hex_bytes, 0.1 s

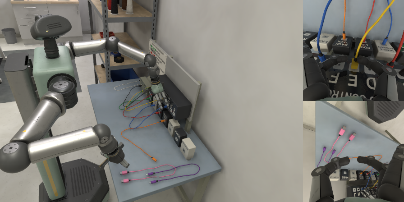R -93 868 666, 16 92 35, -81 -8 59, 16, tips 0 -18 129, 23 101 131, 0 16 130, -23 102 129. L 116 841 1168, 23 97 -1, -37 10 92, 20, tips 0 18 128, 23 -102 130, 0 -20 130, -23 -103 129. Base. Camera 1020, 4 59 81, 100 -8 0

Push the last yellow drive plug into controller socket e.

800800800800800800DFF800800800800800800800800800800800800800800800800800800CE480080D7FA800800800800800800800800800800800800
